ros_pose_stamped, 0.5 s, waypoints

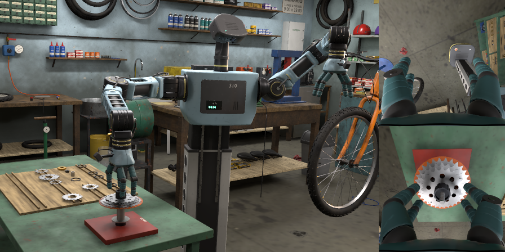R 537 -442 141, 0 0 -100, -92 -38 -1, 80, tips 19 -48 131, 19 48 131, -19 48 131, -19 -48 131. L 353 368 444, 0 0 -100, 0 -100 0, 112, tips 19 66 131, 19 -66 131, -19 -66 131, -19 66 131. Base. Camera 1918 -508 595, -96 20 -17, 19 98 4
right_pose: {position: {x: 0.5371, y: -0.4418, z: 0.1407}, orientation: {x: -0.831, y: 0.556, z: 0.000, w: 0.003}}
right_gripper: {position: 0.0803}
right_thumb: {thumb_x: 0.0187, thumb_y: -0.0484, thumb_z: 0.1312}
right_index: {index_x: 0.0186, index_y: 0.0481, index_z: 0.1314}
right_middle: {middle_x: -0.0186, middle_y: 0.0482, middle_z: 0.1313}
right_ring: {ring_x: -0.0186, ring_y: -0.0481, ring_z: 0.1315}
left_pose: {position: {x: 0.3528, y: 0.3685, z: 0.4441}, orientation: {x: 1.000, y: 0.000, z: -0.001, w: 0.000}}
left_gripper: {position: 0.1117}
left_thumb: {thumb_x: 0.0186, thumb_y: 0.0661, thumb_z: 0.1311}
left_index: {index_x: 0.0186, index_y: -0.0661, index_z: 0.1310}
left_middle: {middle_x: -0.0186, middle_y: -0.0661, middle_z: 0.1310}
left_ring: {ring_x: -0.0186, ring_y: 0.0661, ring_z: 0.1311}
base: {forward: 0.0000, left: 0.0000, turn_left: 0.000}

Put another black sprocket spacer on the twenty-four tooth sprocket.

right_pose: {position: {x: 0.5369, y: -0.4418, z: 0.1942}, orientation: {x: -0.831, y: 0.556, z: 0.001, w: 0.003}}
right_gripper: {position: 0.0814}
right_thumb: {thumb_x: 0.0187, thumb_y: -0.0482, thumb_z: 0.1311}
right_index: {index_x: 0.0186, index_y: 0.0483, index_z: 0.1314}
right_middle: {middle_x: -0.0186, middle_y: 0.0485, middle_z: 0.1312}
right_ring: {ring_x: -0.0186, ring_y: -0.0483, ring_z: 0.1314}
left_pose: {position: {x: 0.3520, y: 0.3685, z: 0.4442}, orientation: {x: 1.000, y: 0.000, z: 0.000, w: 0.000}}
base: {forward: 0.0005, left: 0.0003, turn_left: -0.001}
